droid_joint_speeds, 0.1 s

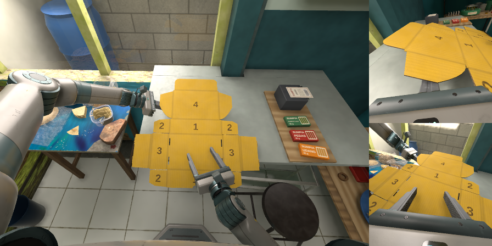R joints -15 20 -41 128 -33 -44 40, 456 -53 54, 89 29 -36, 32 -95 1, 90. L joints 76 28 -125 62 17 35 56, 723 77 30, 21 -84 -50, -97 -24 0, 0. Torso joints 838. Base. Head 2 53. Camera 128 3 704, 60 2 -80, 3 -100 0

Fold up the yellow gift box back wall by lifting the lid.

[-0.04, -0.12, 0.09, -0.31, -0.35, 0.31, 0.31, 0.30, 0.00, 0.00, 0.00, 0.01, 0.00, -0.01, 0.00, 1.00, -0.001, 0.000, 0.000, 0.00, 0.00, 0.00]
